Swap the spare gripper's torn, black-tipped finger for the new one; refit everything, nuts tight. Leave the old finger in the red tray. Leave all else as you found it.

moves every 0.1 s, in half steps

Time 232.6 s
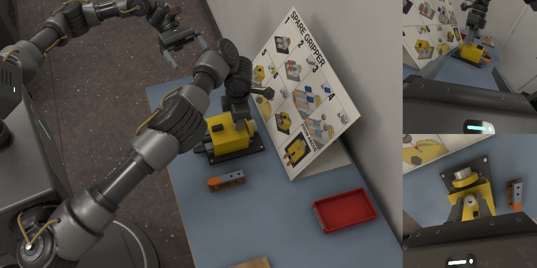C557 R515776442500600500508500400031e480699389 L483767496551512415415495448110e383755535

R500500500500634500500e498496500
R498500500500634500500
R498498498500634500500e500500500
R500500500500632500500e500502500
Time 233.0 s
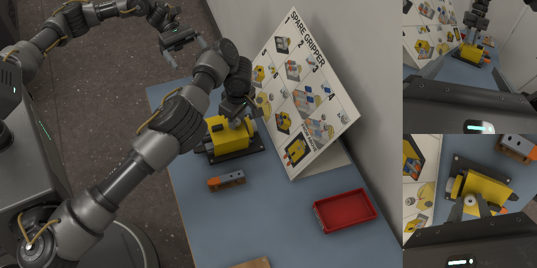C557 R515776442500600500428500431031e480700389 L483767496551512415415495448110e383755535

R500500498500632500500e500498500
R500500500500634500500e500500498
R500500500500634500500e500502498
R500498500500634500500e498498500
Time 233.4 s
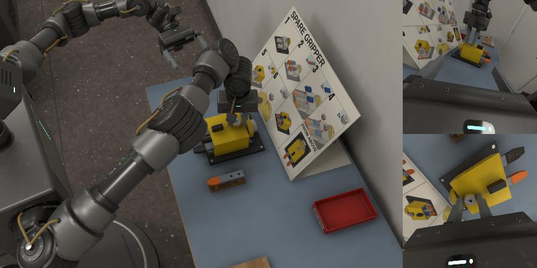C557 R515776442500600500401500511031e480700389 L483767496551512415415495448110e383755535

R498500500500632500500e498496500
R498500500500634500500e498496500
R500500498500632500500
R502498500502634500500e503512503
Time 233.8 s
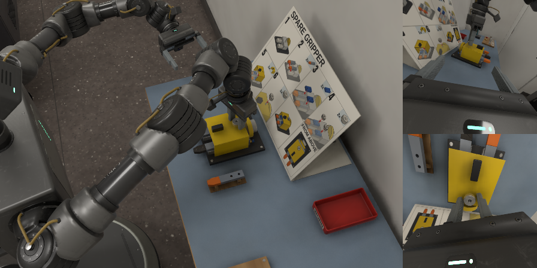C557 R515776442500600500445500584031e480700390 L483767496551512415415495448110e383755535

R500500500502606500468
R500500500500560500500
R498500498500520500500
hold
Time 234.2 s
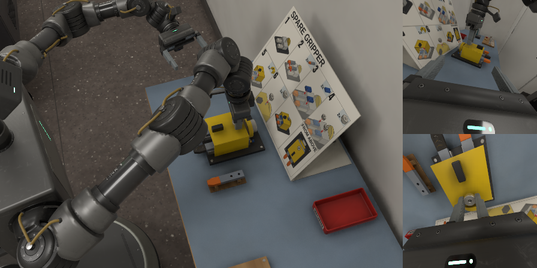C557 R515776442500600500480500598024e480702390 L483767496551512415415495448110e383755535

hold
hold
R500500500500474500500
R500500500500428500500
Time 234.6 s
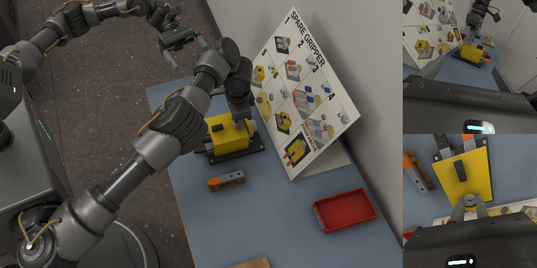C557 R515776442500600500470500595024e480701390 L483767496551512415415495448110e383755535

R500500500500388500500e493470494
R500500500500370500500
R500500500500366500500
R500500500500368500500e496488499
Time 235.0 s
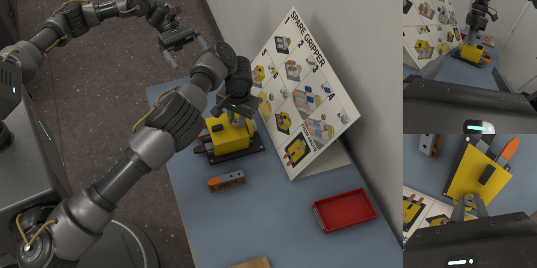C557 R515776442500600500409500541024e479696388 L483767496551512415415495448110e383755535

R500500500500368500500e500498500
R500500498500368500500e502502498
R500500498500366500500e502504500
R502500498500366500500
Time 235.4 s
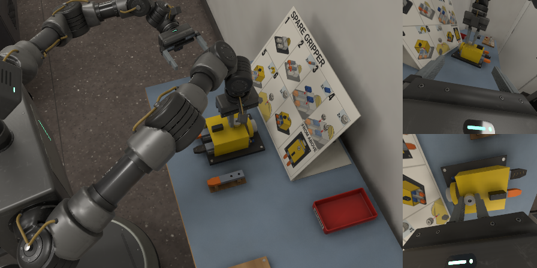C557 R515776442500600500410500456024e479696388 L483767496551512415415495448110e383755535

R502500498500368500500e498498502
R502500498500368500500e500500502
R502500500500368498500e502504502
R502500500500368498500e500500502
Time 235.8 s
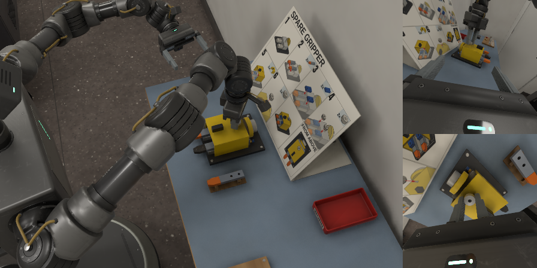C557 R515776442500600500476500403024e479695388 L483767496551512415415495448110e383755535

R502500500500366498500e500500500
R502500500500368498500e500500502
R504500501500368500500e498500502
R504500501500366500500e498500502
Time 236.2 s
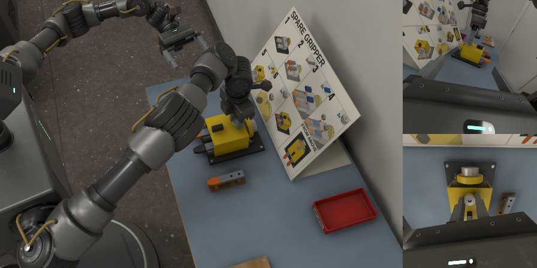C557 R515776441499600500559500420024e479695388 L483767495551512415415495448110e383755535

R504500501500366498500e500498500
R502500502500368498500e500498498
R502500502500368498500e500498500
R502500502500366500500e498498500
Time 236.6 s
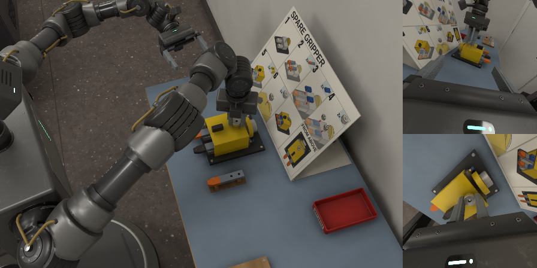C557 R515776441500600500600500494024e478695388 L483767495551512415415495448110e383755535

R502500502500368500500e500502498
R502500502500366500500e501502496
R502500502502392500500
R500500502502440500500
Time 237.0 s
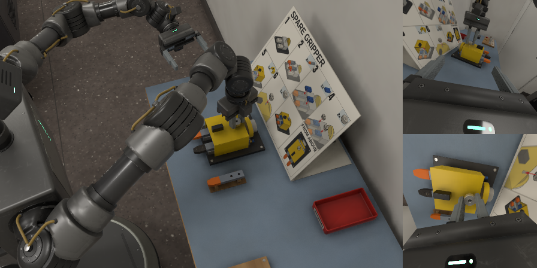C557 R515776441500600500575500566024e478695388 L483767496551512415415495448110e383755535

hold
hold
hold
R500500502500500500514
R500500502500500500508
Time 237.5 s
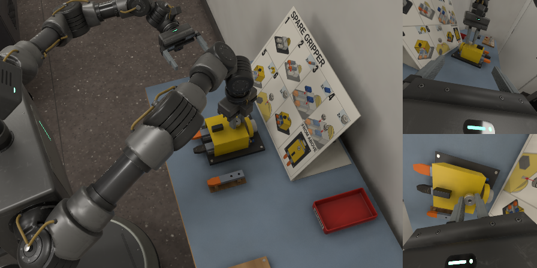C557 R515776441500600499572501569025e478694388 L483767496551512415415495448110e383755535

hold
hold
R500500500500526500500
R500500498500572498500e510522502
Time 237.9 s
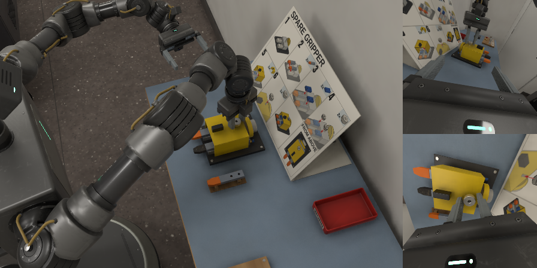C557 R515776442500600500579500561032e478695389 L483767496551512415415495448110e383755535

R500500500500612498500
R500500498500630500500
R500500498500632500500e502510502
R500500498500634500500e500500500
